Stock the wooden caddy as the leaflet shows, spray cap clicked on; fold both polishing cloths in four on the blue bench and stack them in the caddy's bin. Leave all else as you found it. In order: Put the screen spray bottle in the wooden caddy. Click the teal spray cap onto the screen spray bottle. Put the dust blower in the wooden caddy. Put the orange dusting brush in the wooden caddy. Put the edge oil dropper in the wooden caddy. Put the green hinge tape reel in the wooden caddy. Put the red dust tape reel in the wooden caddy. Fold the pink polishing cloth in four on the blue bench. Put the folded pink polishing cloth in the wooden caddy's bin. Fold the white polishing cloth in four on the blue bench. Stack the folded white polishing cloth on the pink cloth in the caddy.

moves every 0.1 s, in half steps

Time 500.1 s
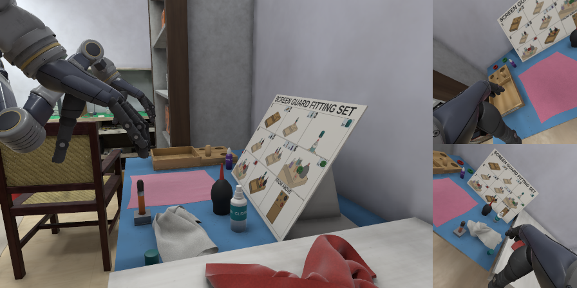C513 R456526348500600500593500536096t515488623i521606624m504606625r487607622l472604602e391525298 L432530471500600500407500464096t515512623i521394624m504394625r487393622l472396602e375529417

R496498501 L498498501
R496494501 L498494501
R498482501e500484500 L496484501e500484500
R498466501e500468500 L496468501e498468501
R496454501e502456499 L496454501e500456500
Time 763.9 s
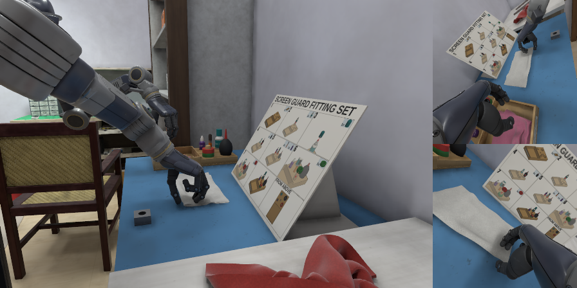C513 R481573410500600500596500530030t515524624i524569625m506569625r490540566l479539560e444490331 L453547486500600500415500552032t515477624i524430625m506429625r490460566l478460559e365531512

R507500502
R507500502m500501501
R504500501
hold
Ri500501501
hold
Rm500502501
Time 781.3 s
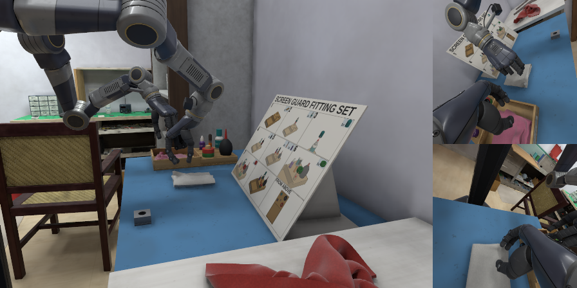C513 R474558450511599494407513535028t515525624i523568625m506569625r490540566l478539560e464468389 L453547486500600500415500552028t515475624i523432625m506432625r490460566l479461559e365531512

R534492476503552509500
R537496477506552511500 L498500494500502500500
R539500476508554510500 L505502471500512500500
R537502479507554508500 L514504442503526501500
R537506479507552508500 L525508411504540501500
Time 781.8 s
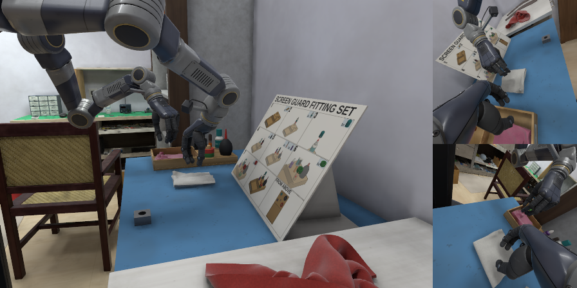C513 R484558445499600497436502577028t515525624i523568625m506569625r490540566l478539560e465471375 L455548478499600501423499564028t515475624i523432625m506431625r490460566l479461559e369530514

R538510481509552508500 L533514390504548501500e588468523
R537516483508552506500 L539522384504552501500
R533518485509550503500 L541530385504554501500
R528518489509544503500 L543538390504554499500
R518514492507534502500 L545544401503550497500
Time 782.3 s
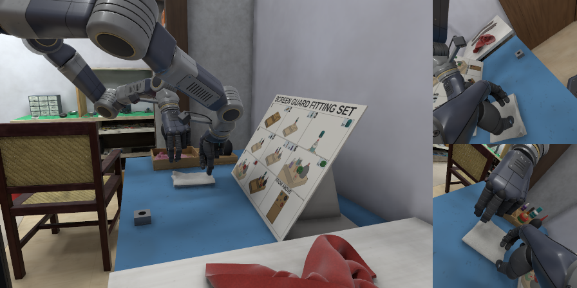C513 R494563441495600507477492597028t515525624i523568625m506569625r490540566l478539560e463476362 L467557447500600507463494593028t515475624i523432625m506431626r490460566l479461559e396521514

R509508495504520501500 L538542424501540497500
R500502500502506499500 L526534451501528497500
L512518479499514498500
hold
hold
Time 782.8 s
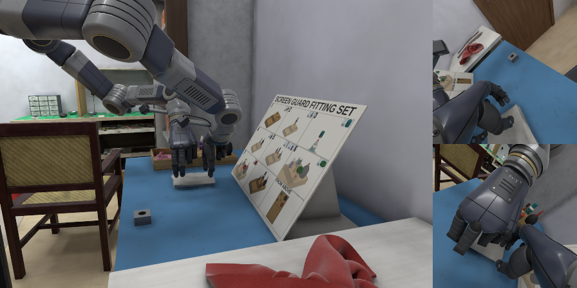C513 R495564441495600508483491598028t515525624i523568625m506569625r490540566l478539560e462477360 L472563438502600507480493598028t515475624i523432625m506431626r490460566l479461559e408516506

L498500501
hold
R498502501 L497502499
R496518501496500499500 L499522498499502498500
R494534502494500500500 L499540496e497506492
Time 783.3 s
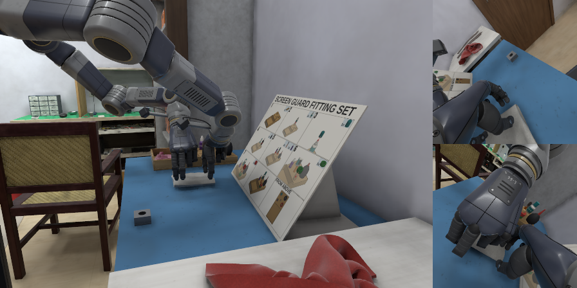C513 R494566441495600506482493598028t515525624i523568625m506569625r490540566l478539560e462478361 L472566437502600507481494598028t515475624i523432625m506431626r490460566l479461559e407517505

R494534502 L499540498e498504494
R496526501 L498528501
R498516501499500498500 L497516499
R498510501 L497510499
R497506499m500499500 L498506501
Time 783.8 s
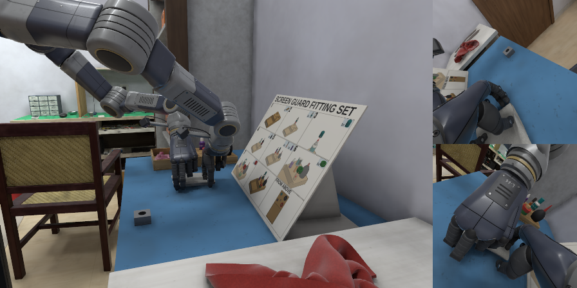C513 R494572442495600505482494598028t515525624i523568625m506569625r490540566l478539560e462482364 L472572437503600507481494598028t515475624i523432625m506431626r490460566l479461559e406518504

R497504499
R498504501 L499502503
R499502503 L497502505
R497502503 L496502508
R496502506 L497502509i500501501
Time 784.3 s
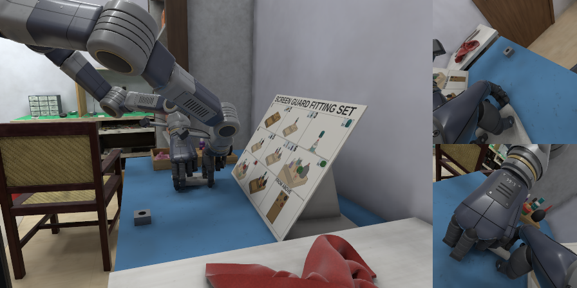C513 R494572442496600506482494598028t515525624i523568625m506568625r490540566l478539560e462482364 L472572438503600506481494598029t515475624i524430625m506431626r490460566l479461559e406519504

R496502508m500500501 L497504509
R496502508 L497504509
L497504509i500504500
Rt499503500 Li500505499
Rt499504500
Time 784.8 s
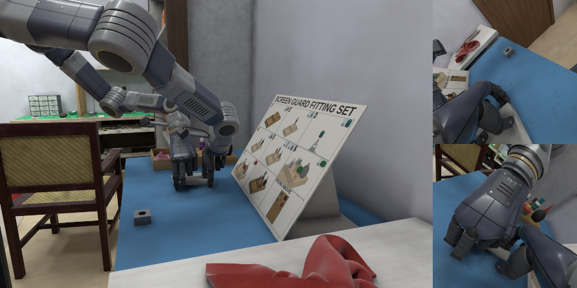C513 R494572443496600505482494598030t515523624i523568625m506567625r490540566l478539560e462482365 L472572438503600506481495598030t515475624i524428627m506431626r490460566l479461559e405519505

Li500506498
Rt499505499m500501500 Li500505499
Rt499504499m500499500 Lt500499500m500501500
R497502503t500508498i500498499m500497499r500500499l501500499 L497502505t500495499i499503500m500503499r500500499
R495500504503500501500t501511498i500496499m500495499r500500497l501500497 L496502508504500501500t501490498i499505499m500505498r500500497l500500497
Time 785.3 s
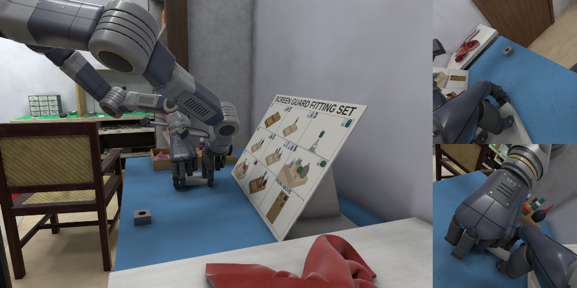C513 R494572443496600505482494598024t515528624i523567625m506566625r490540565l479539559e462482366 L472572439502600506481494598025t515472624i524432626m506433625r490460566l479461559e405519505

R496500506t501514497i499494499m500494498 L496502508t501485496i499508498m500507497l501500497
R497500505503500501500t501508499i500497500m500497499r500500497l501500497 L496502508504502501500t501487496i499509498m500506498r500500497
R497498505504500501500t499496502i501501501m500499501r500500503l500500502 L496502506m500505499r500500497l501499498
R497498503t499496502i501499501m500498501r500500503 L497500503504500499500t500495499i499504499l500500498
R497498503502500499500t499499502m500498502 L497498503m500503500r500500497l500500498
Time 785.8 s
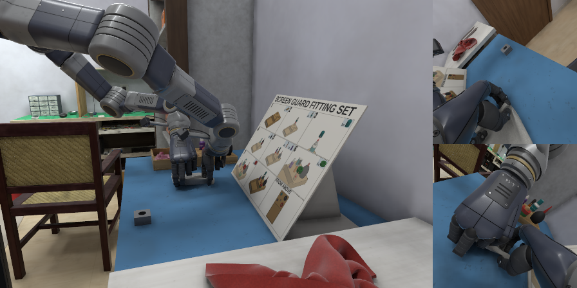C513 R494572445495600508482491598014t515533624i524563625m506561625r490540566l479539559e462484365 L472573440502599510481491598002t516458620i523442623m506441623r490460561l479460555e405519505

R496498506502500499500t500502501i500496501m500497501 L499498503503500501500t500497500i500503500r500500497l500500498
R496500506503500501500t500504500i500496500m500497500 L498498501503500501500i500503500m500503500l500499498
R497500503504500501500t500506500i500495500m500495500 L497498499503500501500t500496499i500504499r500499497l500499498
Rt500506500i500494500m500495500 L497498499503500501500t500495499m500504499l500499498
R497500503503500501500t500506500i500495500m500495500 Li500504499
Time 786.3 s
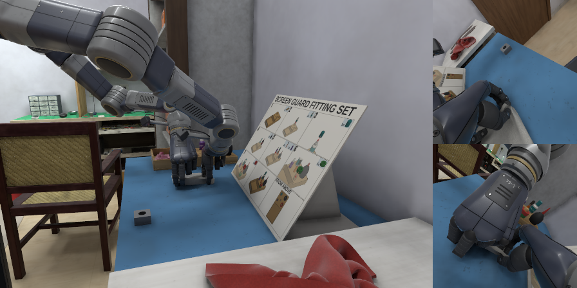C513 R494572445495599510483489598006t516535626i524557626m506555626r490540566l479539559e462484365 L472572440501599512481488598000t516458621i523443624m506443623r490459557l478459552e407518505

R497502503t499508499i500494500m500494500 L498500501502500499500r499499499l500499499
Rt500510499i500493500m500494500 Lt500494498i499505499m499504499
Rt500511499i499493499m500494500 Lr500498499
Rt500509498i499495499m500497499
Rt501516495i498492497m499494497r500500499l500500499 Lt501493497i499505498m500505498
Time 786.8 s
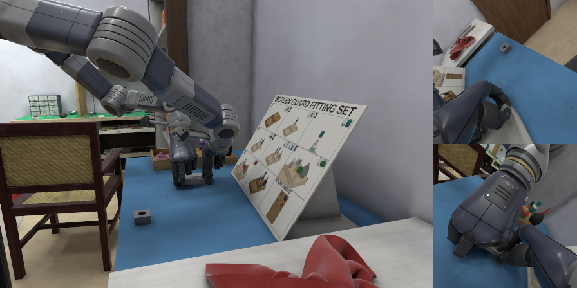C513 R493572446494599511483488598001t515536627i525552626m507551626r490540566l479539559e462485365 L472572441501599513481488597000t516458622i523443624m505443624r490457556l478458551e407518505

Rt501525492i497488495m499490495r500500497l500500497
Rt502527491i496488495m499489495l501500497
Ri496490496r500500497
Rr500500497l501501498 Lt501492498
R498502501t502530490i496490496m497489495l500500498 L496496501t501490497i499506498m500505498
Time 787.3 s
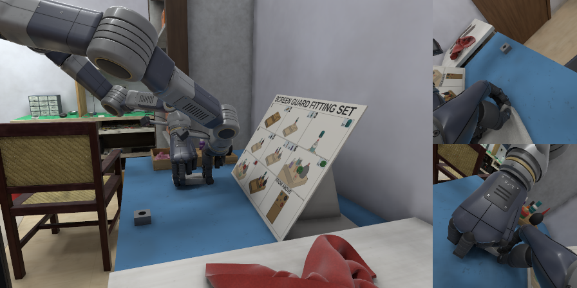C513 R493572446494599511483488598000t515535627i524549625m508549626r490540561l479540556e462485365 L472572441501599513481488597000t516458622i523443624m506443624r490457556l478458551e407518505

R496488506502498499500t502532489i496489495m497489494r500500497l500500498 L496484506502498499500t501489496i499507498m500506498
R495474510m496488494r500500497l500500498 L495472510501498497500t501488495m500507497
R496462514503500497500i497487495l500501498 L492464513501498497500i499508497
R494460515503500497500r500501498l500501498 L491460516503498497500
R492462515504498499500r500501498l500501498 L492462515503498497500t501487495i499508497
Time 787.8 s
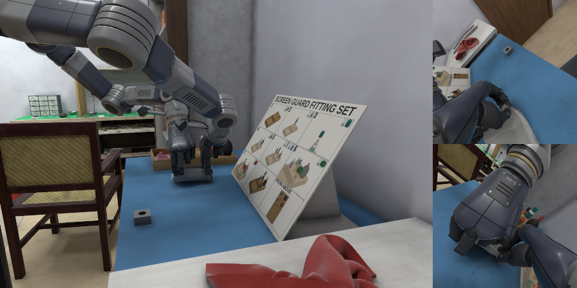C513 R492564449495599513481486597000t515537627i524550626m509550627r490541558l479540552e462480363 L471564444503599515479486597000t516458622i523444625m506443624r490457556l478458551e406517508

R494468515 L494470513501498497500
R496482508502500499500r499501499l500501499 L497482509
R499494503502500499500 L497494503m499508497
Rr499501499
Rr500502499
Li498509497
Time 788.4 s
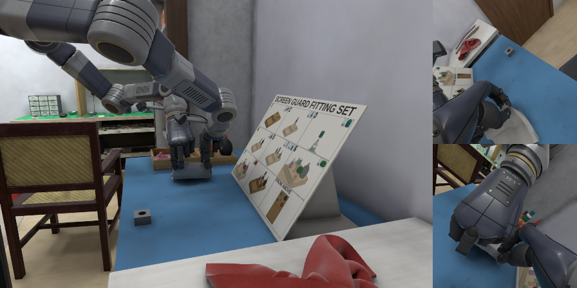C513 R492561450495599515481485597000t515537627i524550626m509550627r490543556l478542551e463478363 L470561445504599515478486597000t516458622i523444625m505444625r490457556l478458551e405516510

hold
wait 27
R492476513502500499500 L492476513502496499500e499492515
R485450530504498501500 L484452529501494497500e492488528
R476434548504498501500 L475436546503492497500
R470428561506498500500 L469428559503490497500
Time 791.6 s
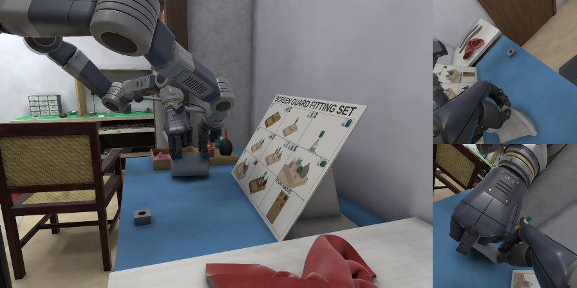C513 R489552457495598517480482596000t515537627i524550626m508550627r490543556l478542551e464473364 L468552451505599517474485595000t516458622i523444625m505444625r490457556l478458551e403515515

R467432572507498502500 L466432568503490497500
R463440578507500502500 L462442576503490497500
R460450583506500500500 L460454581503490497500
R459460586506498500500 L459464586503490497500e446498539
R459470590509498501500 L458472588504490499500e441498537
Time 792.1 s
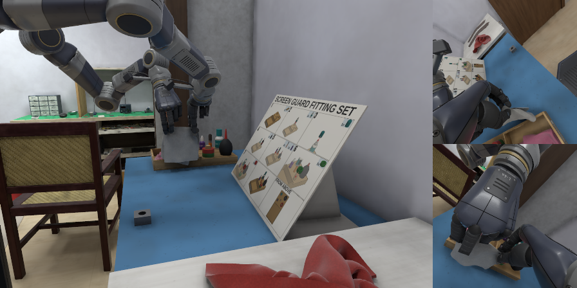C513 R479537479494597523479476595000t515537627i524550626m508550627r490543556l478542551e465465376 L458537473507598519464484592000t515459622i523444625m505444625r490457556l478458551e389514526

R459478592509500501500 L459478590504492499500e437502527
R462486593509500501500 L459486592503492497500e436504522
R462492593508498499500 L462492593503490497500
R464500592506498500500 L464502592504490499500
R469508591507500502500 L467510589504490499500t502486494
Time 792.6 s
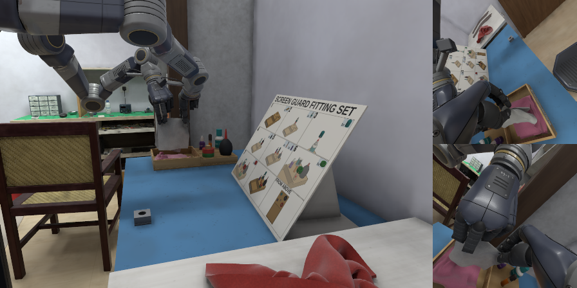C513 R469534506492595529478470593000t515537627i524550626m508550627r490543556l478542551e462469396 L448534499508597523455483588000t515459622i523444625m505444625r490457556l478458551e371516531

R476518572506500500500 L473516570504492499500
R483518550506500498500 L482518548504494499500
R491510524 L491512522
Lm500508496
R501498496 L499498496
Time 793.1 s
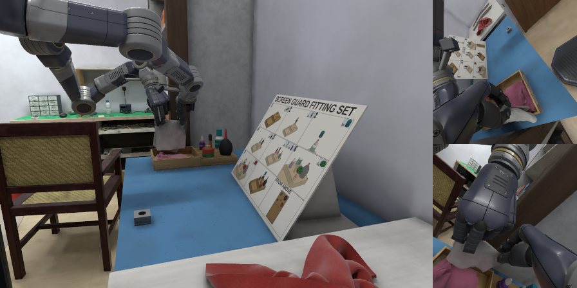C513 R465538518492594532478467592000t515537627i524550626m508550627r490543556l478542551e458475407 L444538511508597524451482586000t515459622i523444625m505444625r490457556l478458551e363519530

hold
hold
hold
hold
hold
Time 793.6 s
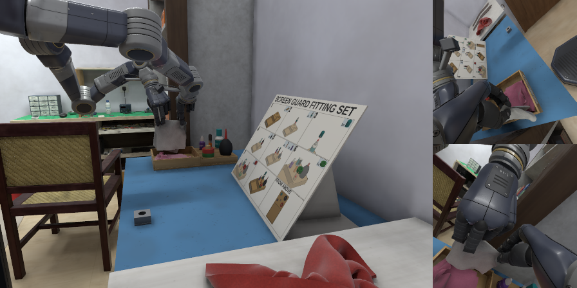C513 R465538518492594533478466592000t515537627i524550626m508550627r490543556l478542551e458475407 L444538511508597525451482586000t515459622i523444625m505444625r490457556l478458551e363518530

hold
hold
hold
hold
hold
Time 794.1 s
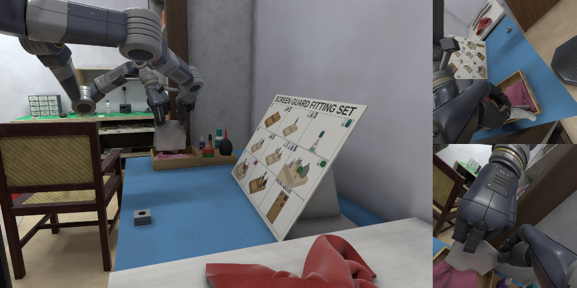C513 R465538518492594533478466592000t515537627i524550626m508550627r490543556l478542551e458475407 L444538511508597525451482586000t515459622i523444625m505444625r490457556l478458551e363518530

hold
hold
hold
hold
hold
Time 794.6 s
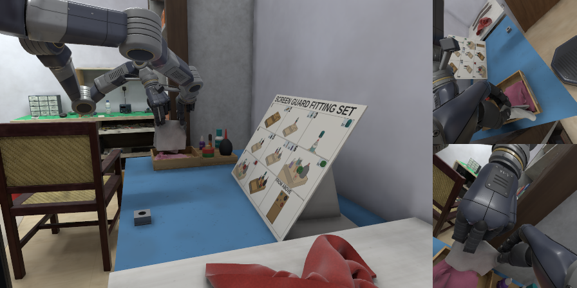C513 R465538518492594533478466592000t515537627i524550626m508550627r490543556l478542551e458475407 L444538511508597525451482586000t515459622i523444625m505444625r490457556l478458551e363518530

hold
hold
R504514488 L504514488
R509532478 L509532478
R511538471 L511538471e501512485
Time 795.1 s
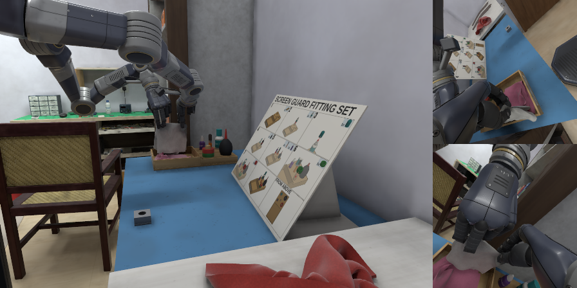C513 R466541516492594533478467592000t515537627i524550626m508550627r490543556l478542551e458477406 L445542510508597525451482586000t515459622i523444625m505444625r490457556l478458551e363520528

R512536466 L510538467e501512485
R509536465491498499500 L509538465495502497500
R508536468482498496500 L509538463489506498500
R506534468477498493500 L507536464486508496500
R506534468477496493500 L507536464486510496500
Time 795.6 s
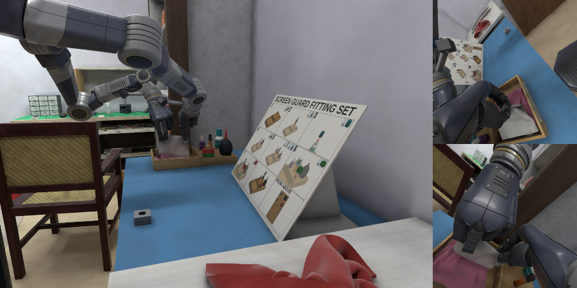C513 R469552507494597522476477594000t515537627i524550626m508550627r490543556l478542551e458478405 L448552501510598518454489588000t515459622i523444625m505444625r490457556l478458551e362525523

R508534468477496493500 L509536463486510496500
R508534468475498494500 L509536463484510497500
R508534468475498494500 L509536463484510497500
R508534468477496493500 L509534465486510496500
R506532468478496492500 L508532468487508498500
